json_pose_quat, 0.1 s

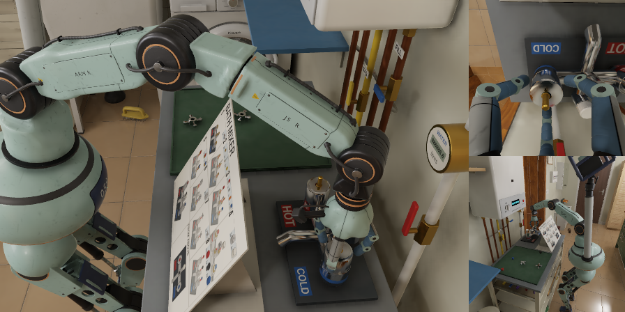R 583 -296 110, -1 0 -100, 48 87 0, 63, tips 0 -40 146, 34 20 146, -35 20 147. Base. Camera 349 -807 827, 4 75 -66, 100 -6 0
{"arm": {"position": [0.583, -0.296, 0.110], "rotation": [0.003, -0.250, -0.968, 0.000], "gripper": 0.063, "thumb": [0.000, -0.040, 0.146], "index": [0.034, 0.020, 0.146], "middle": [-0.035, 0.020, 0.147]}, "base": [0.000, 0.000, 0.000]}

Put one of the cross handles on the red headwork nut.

{"arm": {"position": [0.577, -0.288, 0.137], "rotation": [0.003, -0.263, -0.965, 0.000], "gripper": 0.064, "middle": [-0.034, 0.020, 0.147]}}
